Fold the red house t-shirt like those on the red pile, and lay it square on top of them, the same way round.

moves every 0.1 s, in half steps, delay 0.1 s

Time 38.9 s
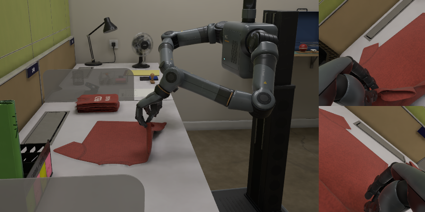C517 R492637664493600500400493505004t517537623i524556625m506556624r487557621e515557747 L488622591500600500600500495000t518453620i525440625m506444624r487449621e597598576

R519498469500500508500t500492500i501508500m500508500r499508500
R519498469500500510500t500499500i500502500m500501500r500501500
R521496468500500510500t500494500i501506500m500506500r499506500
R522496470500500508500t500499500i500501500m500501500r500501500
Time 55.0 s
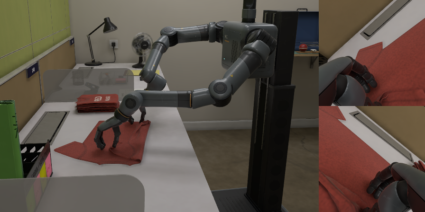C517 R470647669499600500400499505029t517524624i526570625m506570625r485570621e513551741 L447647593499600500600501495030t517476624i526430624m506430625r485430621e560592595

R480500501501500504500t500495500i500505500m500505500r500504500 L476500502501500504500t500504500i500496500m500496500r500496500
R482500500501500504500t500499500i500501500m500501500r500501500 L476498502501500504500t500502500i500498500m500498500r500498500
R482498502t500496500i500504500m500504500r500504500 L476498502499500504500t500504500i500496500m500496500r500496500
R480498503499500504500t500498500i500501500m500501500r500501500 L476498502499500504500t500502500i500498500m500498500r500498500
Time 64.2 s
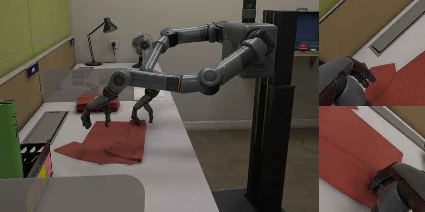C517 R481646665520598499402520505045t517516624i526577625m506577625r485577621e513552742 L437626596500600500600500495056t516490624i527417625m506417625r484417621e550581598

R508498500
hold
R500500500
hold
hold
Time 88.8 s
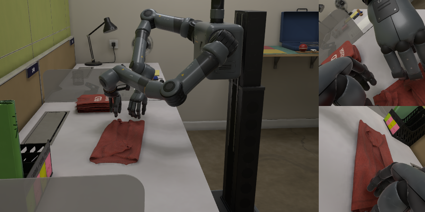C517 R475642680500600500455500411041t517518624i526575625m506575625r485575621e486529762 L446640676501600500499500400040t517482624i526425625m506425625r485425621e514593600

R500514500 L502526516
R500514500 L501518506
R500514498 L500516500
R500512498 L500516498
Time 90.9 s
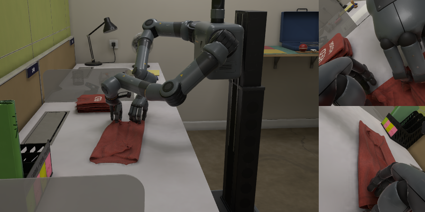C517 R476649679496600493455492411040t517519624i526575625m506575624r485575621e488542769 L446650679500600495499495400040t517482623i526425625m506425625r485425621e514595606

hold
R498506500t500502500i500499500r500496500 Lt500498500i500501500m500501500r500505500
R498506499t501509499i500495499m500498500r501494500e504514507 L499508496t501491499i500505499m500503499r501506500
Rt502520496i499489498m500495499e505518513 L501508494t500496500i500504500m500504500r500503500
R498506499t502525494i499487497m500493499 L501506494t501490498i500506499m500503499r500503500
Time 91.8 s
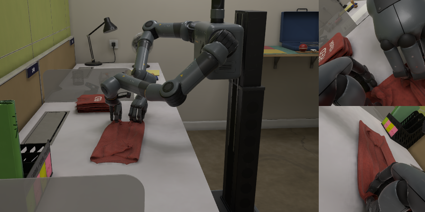C517 R475650679496600493456492411000t519546617i525560622m506565622r486567621e488545770 L446650678500600494499494400030t517476623i526430625m506429624r485431621e514595605

R498502499t501505499i499491498m500496500r500495500 L501508494t500497500m500504500
R497502497t501504499r500495500 Li500504500m500504500r500504500
Rt501503500 L501508494t500497500i500503500m500504500
R498502499t501506498i499490497m500496499r500497500 Li500504500m500504500r500504500
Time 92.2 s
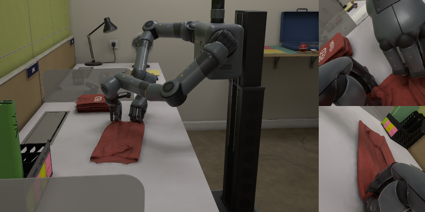C517 R475650678496600492456491411000t518546618i525560623m506562623r486562621e488545769 L446650678500600494499494400023t517474623i525435625m506434624r486435621e514595604

R497502497t501507498i499490497m500496499r500497500 L499508496t500497501m500504500
Rt502511496i499488496m500495499 L501508494t500497501i500505500m500505500r500504500
R498502499t503517492i499484494m500493498 Lt500496500
R497502497t503519491i499483494m500492498r500498500 L499510494t500495500i500505500m500504500r500504500
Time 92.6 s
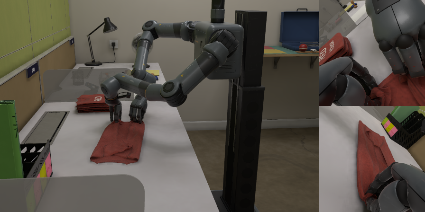C517 R475650678496600492456491411000t518546619i525559624m506560623r486558621e488545769 L446650677500600495499495400016t517471624i525438625m506439624r486439621e514595604

R497504497t503520490i498482493m500492497 L499510494t500494500
R497504497t504521489i498481492m500492497r500498500 L499510494i500505500m500505500r500505500
Rt504522489i498480492m500491497r500498500 L501510494t500494500i499507500m500505500r500505500
R495504497 Lt500499500m500505500r500505500
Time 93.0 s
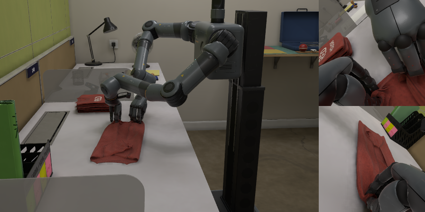C517 R475650677496600492456491411000t517546619i525559624m506559623r487556621e488545769 L446650676500600494499494400008t517467624i524442625m506442625r487443621e514595604

Rt504522488m500491496r500498500 L499510496i499508498m500506499r500505500
Rt504523488i498479491m500490496r500498500 Lt500500499i499507498m500506499r500505500
Lm500506499r500505500
Lt501489497i500506498m500502499
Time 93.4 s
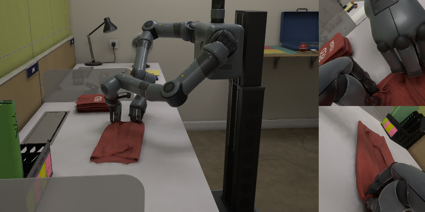C517 R474649677496600492456491411000t517546619i525558624m506558624r487554621e487545768 L446650676500600495499495400004t516468624i524448625m506448625r487449621e515595603

Rt505524487r500499500 Lt503475491i499513494m500505496
Ri498479491 Lt505463484i498520490m500508494
Lt506462481i498522489m500510494
L499508496t506464482
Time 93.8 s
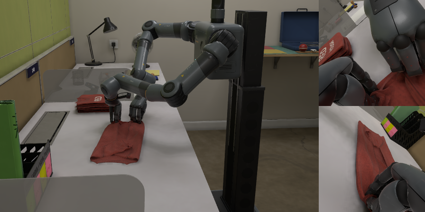C517 R474649677496600492456491411000t516546620i524558625m506558624r487553621e487545768 L446650676500600495499495400000t516464623i524448625m506449624r487452621e515595603

Rm500490496r500499499
hold
R498504500i498479490 Lt507465482i498524488m500511494
R499498502m500490495 L498500500
R499492504 L499494504
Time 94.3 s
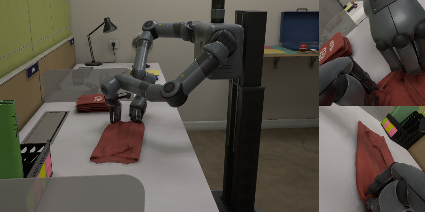C517 R474649677496600492456491411000t516546620i524558625m506558624r487552621e487545768 L446650676500600495499495400000t515462623i524448625m506448624r487452621e515595603

R499486504 L499488506
R501484504 L499482506
R501484504 L501482506
R501484504 L501482506
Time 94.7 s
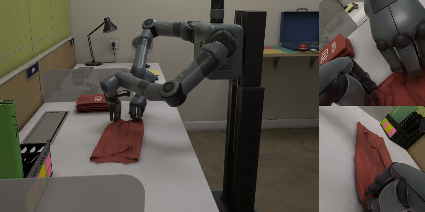C517 R474646678496600493455492411000t516546620i524558625m506558624r487552620e488542769 L446647677500600495499495400000t515462623i524448625m506448624r487452621e514594603

R501484504 L499482506
R499484504 L499484506
L501490506
hold
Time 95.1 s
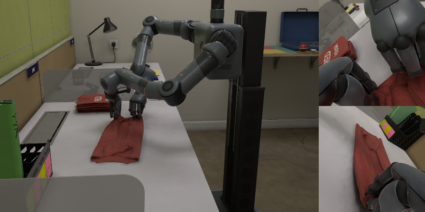C517 R474643679496600492455492411000t516546620i524558625m506558624r487552620e489538770 L446644678500600495499495400000t515462623i524448625m506448624r487452621e513594603

R502500500 L500500500
hold
R500500500
hold
R500498502 L500500502
R501494512 L501494512
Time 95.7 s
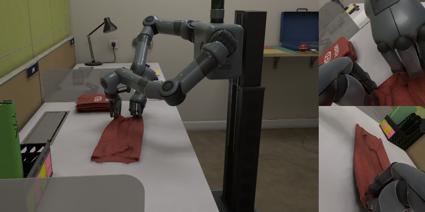C517 R474643679496600493456492411000t516546620i524558625m506558624r487552620e489538770 L446643679500600495499495400000t515462623i524448625m506448624r487452621e513593603

R502490524 L502488524
R501486531 L503486528
R502486533 L503486528
R501486531 L501486529
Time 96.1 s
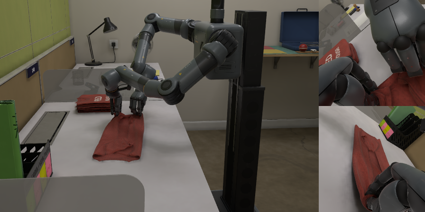C517 R474641684496600492456491411000t516546620i524558625m506558624r487552620e491535773 L447641683500600495499495400000t515462623i524448625m506448624r487452621e512593606

R503488528 L501486529
R503488528 L501486531
R501484531 L503486530
R501484531 L503484530
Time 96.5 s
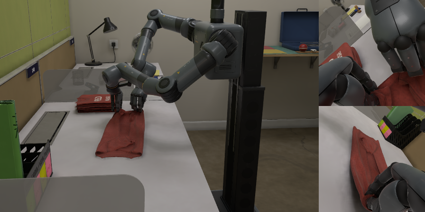C517 R475638691496600492456491411000t516546620i524558625m506558624r487552620e495529776 L447638690500600495499495400000t515462623i524448625m506448624r487452621e510592610

R503486528 L501484531
R501486531 L501486529
R501484529 L503486528
R502480518 L503480520e489486507
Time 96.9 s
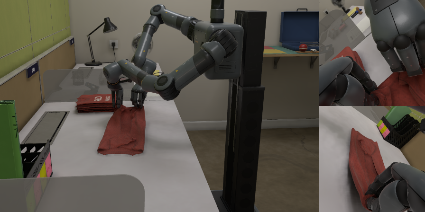C517 R475634697496600492455491411000t516546620i524558625m506558624r487552620e499523779 L447635697500600495499495400000t515462623i524448625m506448624r487452621e508590614

R502478510 L500478510e489482496
R501478506 L499476504
R500478502 L500478502
R500476490 L500476492
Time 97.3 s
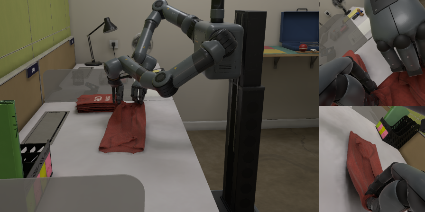C517 R475630700496600492456492411000t516546620i524558625m506558624r487552620e502516778 L447630699500600495499495400000t515462623i524448625m506448624r487452621e506587614

R499476480 L499474480
R500474473 L500472473
R499474471 L499474471
R498474474 L500474473
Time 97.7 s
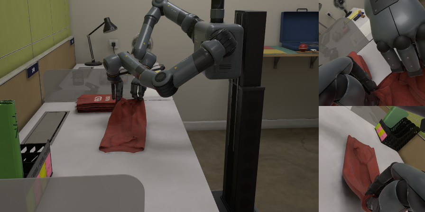C517 R475624695496600493456492411000t516546620i524558625m506558624r487552620e502511775 L447624695500600495499495400000t515462623i524448625m506448624r487452621e506586611

R498474476 L498474476
R501484485 L499484486
hold
L500500500
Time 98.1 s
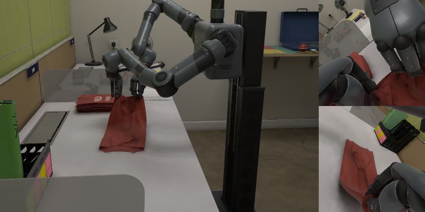C517 R475620691496600493456492411000t516546620i524558625m506558624r487552620e501506771 L447620690500600495499495400000t515462623i524448625m506448624r487452621e506585608

hold
hold
hold
hold
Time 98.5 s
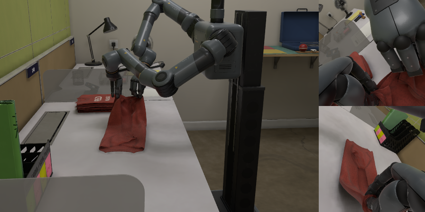C517 R475620691496600493456492411000t516546620i524558625m506558624r487552620e501507771 L447620691500600495499495400000t515462623i524448625m506448624r487452621e506585608

hold
hold
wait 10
R499488480 L500488482
R499478461 L501476461
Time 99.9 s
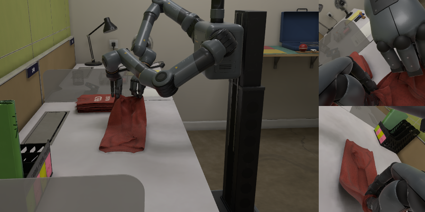C517 R475620691496600493455492411000t516546620i524558625m506558624r487552620e501507771 L447620690500600495499495400000t515462623i524448625m506448624r487452621e506585608

R499472451 L501472451
R501472451 L501474451
R500472455498500500500 L500474455
R500474457 L500474457
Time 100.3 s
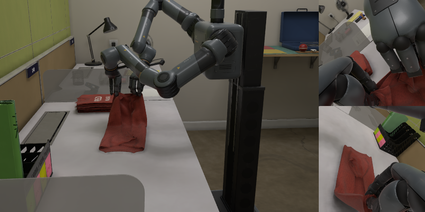C517 R475614681496600493456492411000t516546620i524558625m506558624r487552620e499503764 L447614680500600495499495400000t515462623i524448625m506448624r487452621e507584601

R500476457 L500476457
R500480455 L500480455
R500482455 L499484453
R500482455 L500484455
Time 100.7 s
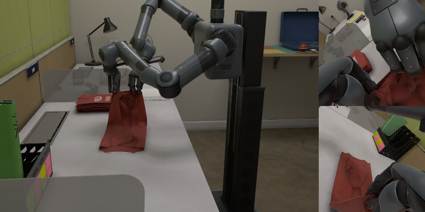C517 R475609671496600492456491411000t516546620i524558625m506558624r487552620e497500757 L447609670500600495499495400000t515462623i524448625m506448624r487452621e509583595

R498482457 L500482457
R498484457 L500482457
R500488457 L499488453502500500500
R500494457 L501494452506500501500
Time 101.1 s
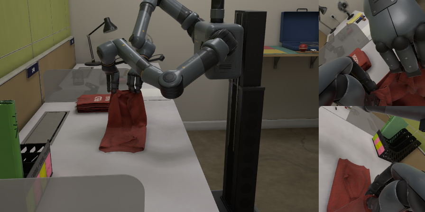C517 R474606661496600492456491411000t516546620i524558625m506558624r487552620e495497748 L446606660500600495499495400000t515462623i524448625m506448624r487452621e511582589

R500496457 L501498452508500500500
R500496457 L500496455508500498500
R502496456 L500496455506500499500
R500498457 L499498453506500501500
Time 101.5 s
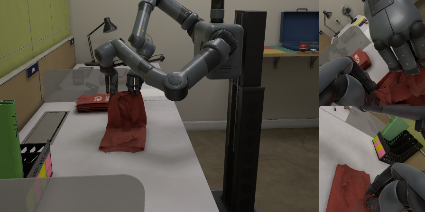C517 R474605652496600492456491411000t516546620i524558625m506558624r487552620e493497740 L446605650500600501499501400000t515462623i524448625m506448624r487452621e516583584

R500506455502500500500e496498448 L501506454508500500500
R501512452 L501514452508500500500
R499514453504500499500 L501516452506500501500
R500516455503500497500e493514452 L500516455506500499500
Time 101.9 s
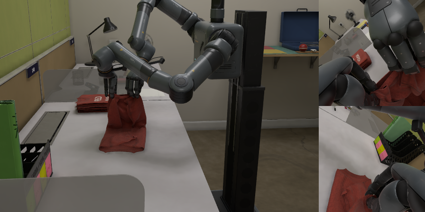C517 R475607641497600494456493411000t516546620i524558625m506558624r487552620e492498729 L447607640500600507499507400000t515462623i524448625m506448624r487452621e520584579

R500516455503500497500e484530469 L500516455508500498500
R500516457e483534471 L500518455508500500500
R498524457502500500500 L500524455506500501500
R500530457504500499500 L500530457506500501500
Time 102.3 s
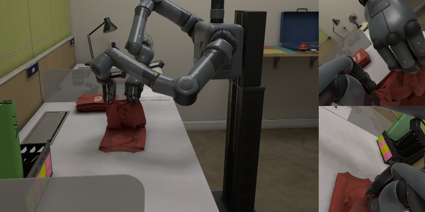C517 R474610632499600496455496411000t516546620i524558625m506558624r487552620e489503721 L446611630500599513499513401000t515462623i524448625m506448624r487452621e525585576

R500534459 L502536456508500500500
R499534459502500500500 L500536459508500500500
R500534459502500500500 L500536459506500499500
R500534459 L500534459506500499500
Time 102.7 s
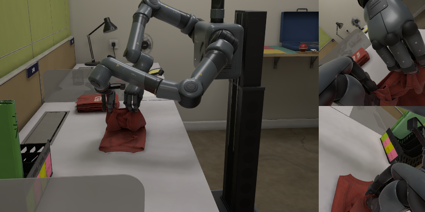C517 R475618623500600499455499410000t516546620i524558625m506558624r487552620e487510711 L447619621500598519499519402000t515462623i524448625m506448624r487452621e528587575

R500532467500500500500 L500532465506500501500
R500530473 L500530473
R499528478500500500500 L499530478502500500500
R499528480e502526475 L499530478502500500500
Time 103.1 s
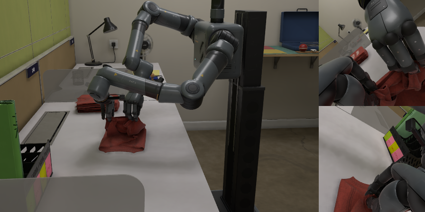C517 R475625615500600500456500410000t516546620i524558625m506558624r487552620e486518704 L447626614500598522499522402000t515462623i524448625m506448624r487452621e530588574

R499530480e504526474 L499528478502500501500
R499530478e503528477 L501528477504500501500
R501530477e502530481 L501530477
R501528479e504528481 L501528479502500500500
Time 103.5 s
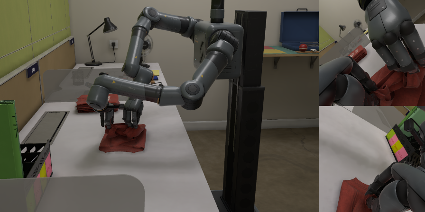C517 R475632611500600500455500410000t516546620i524558625m506558624r487552620e486525699 L447632609500597525499525403000t515462623i524448625m506448624r487452621e530589575

R501516487e503518487 L501516487
R499504496e503504493 L499504496
hold
hold
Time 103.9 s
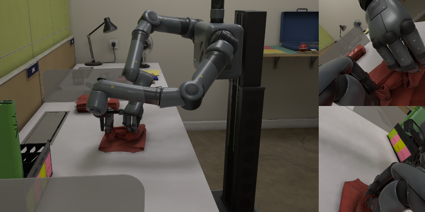C517 R475635608500600500455500410000t516546620i524558625m506558624r487552620e487529696 L446635606501597526499526403000t515462623i524448625m506448624r487452621e529589576

hold
hold
hold
R498498500
hold
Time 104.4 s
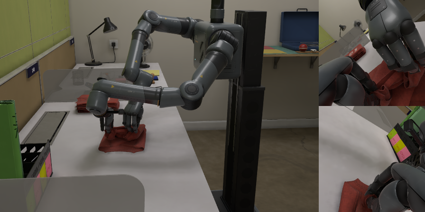C517 R475635608500600500455500410000t516546620i524558625m506558624r487552620e487529696 L446635606501597525499525403000t515462623i524448625m506449624r487452621e529589576

hold
hold
Lt507465482
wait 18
R501508494 L501508498
R501516487 L501514498498500500500
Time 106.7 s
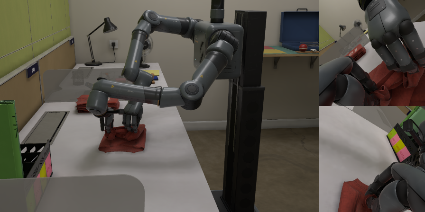C517 R474635608500600500455500410000t516546620i524558625m506558624r487552620e487529696 L446635606500597525499525403000t515462623i524448625m506449624r487452621e529589576

R502518483 L499518496
R502518483 L499518496496500501500
R501518485 L499518496496500499500
R501518485 L500518498496500499500
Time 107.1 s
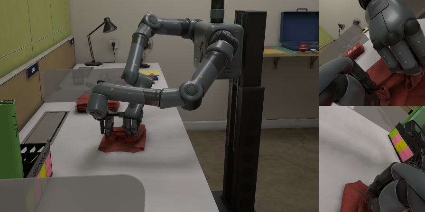C517 R474638605500600500455500410000t516546620i524558625m506558624r487552620e487533694 L446639606500597524499524403000t515462623i524448625m506449624r487452621e529590576

R501518485 L500518498496500501500
R501516485 L501516498496500501500i498524489
R499510488t504517492i499484493m500492497r500501501 L501510496494500499500t505473488i499517492m500507496r500497500
R498502490t502500500i500495498m500498499r499506501 L501502496492500500500t503488497i500505497m500501499r499494500
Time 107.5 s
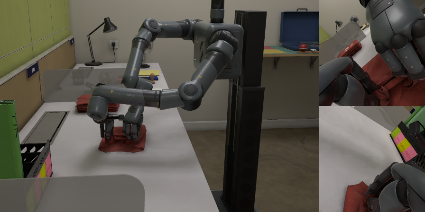C517 R475642602500600500456500410000t516546620i524558625m506558624r487552620e488539692 L447643605500598521499521402000t515462623i524448625m506448624r487452621e529590577

R496500493t501488504i500502500m500503501r499509500 L499498496492500500500t502504500i501492499m500491500r499488500
R496498493t501487504i500503500r499507500 L501498496490500500500t502501501i500497499m500497500r499494500
R496500493t500483503i501507500m500506500r499507500 L501498494490500500500t502508501i501492499m500492500r499491500
R496500493t500493501i500503500m500502500r500502500 L501498494492500500500t501505501i500495500m500497500r500497500
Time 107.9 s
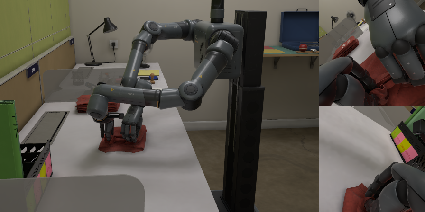C517 R474643600500600500455500410005t517538623i525559624m506560625r486560621e488541692 L446643604500599514499514401003t516462623i524443624m506443624r487443621e529590576

R496500493t500493500i501506500m500506500r499506500 L499498494492498500500t500509500i501492500m500492500r499492500
R497498495t500499500i500502500m500502500r500502500 L499498496490500500500t500502500i500498500m500498500r500498500
R495498495t500494500i501507500m500507500r499507500 L501498496490500500500t500506500i501494500m500494500r499493500
R494500493t500498500i500502500m500502500r500502500 L501498496492500500500t500502500i500498500m500498500r500497500
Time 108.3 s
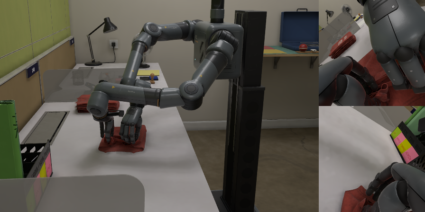C517 R473643598500600500455500410020t517528624i525565625m506565625r486565621e488543692 L446643602500600507499507400017t517470624i525437624m506437624r486437621e530589575

R496500493t500493500i501507500m500507500r499507500 L501498496492500500500t500508500i501493500m500493500r499492500
R498500490 L501498494490500500500t500507500i501493500m500493500r499493500
R497498488498500500500 L500500490492500500500
R501498485495500503500 L500500484494500499500
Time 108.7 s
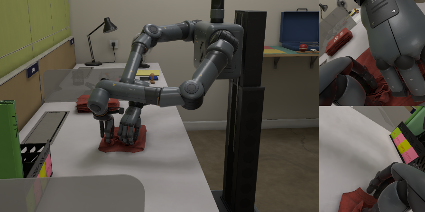C517 R472643597500600500455500411031t517523624i526571625m506571625r485571621e488545691 L446643600500600500499500400029t517476624i526431624m506431624r485430621e530588575

R500500484493500504500e503512495 L500500482494500499500
R500500482495500503500e502518500 L500500482494500501500t500501500
R498500484495500503500e503516495 L498500482496500501500
R500498484493500504500 L500500482496500499500
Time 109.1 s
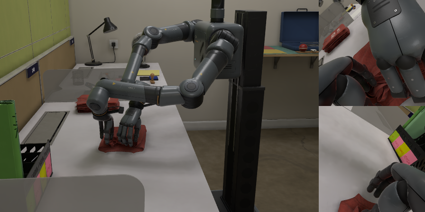C517 R472643593498600496455496411035t517521624i526572625m506573625r485572621e489547690 L446643596500600496499496400035t517478624i526427624m506428624r485427621e530587574

R500498482493500504500 L500500482494500499500
R500498484495500503500e503512497 L500498482494500499500
R500486490e496510507 L498484484496500501500e500488490
R499472496e489500515 L499472488e501484487
